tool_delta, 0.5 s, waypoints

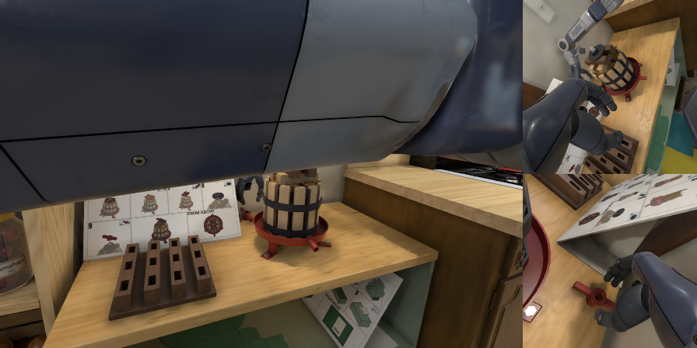R -29 306 870, 1 100 -1, -92 0 -40, 45, tips 15 16 124, 24 77 125, 6 77 125, -10 40 66, -22 39 60. L -16 41 400, 0 100 0, -39 0 -92, 32, tips 15 -24 124, 24 -70 125, 6 -70 125, -10 -40 66, -21 -39 59. Base. Camera 383, 1 23 97, 100 -4 0

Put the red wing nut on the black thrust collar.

R491512515500499499501t500500500i500500500m499500500r500500500l500500500 L500500500500500500499t500500500i500501500m500500500r500500499l500500500 B500500500
